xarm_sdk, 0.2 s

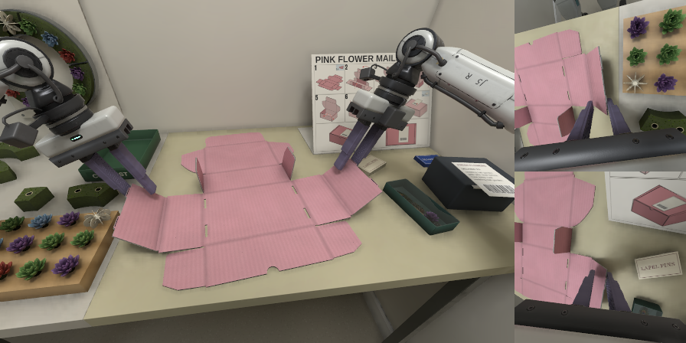R 544 -305 56, -1 32 -95, 4 -95 -32, 27. L 532 169 55, 1 -32 -95, -5 95 -32, 33. Base. Head -10 37. Camera 155 -15 362, 79 -14 -60, -17 -98 0
right.set_servo_cartesian([544.1, -305.4, 55.7, -161.3, -0.1, 2.5])
right.set_gripper_position(179)
left.set_servo_cartesian([531.5, 169.0, 54.9, -161.4, -0.4, -177.0])
left.set_gripper_position(217)
base.move(0.0, 0.0, 0.0)
head.move(-10.0, 37.1)

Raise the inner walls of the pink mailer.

right.set_servo_cartesian([544.2, -293.9, 67.6, -160.9, -0.1, 2.6])
right.set_gripper_position(91)
left.set_servo_cartesian([532.2, 157.1, 67.2, -160.8, -0.2, -177.0])
left.set_gripper_position(75)
head.move(-9.8, 37.1)
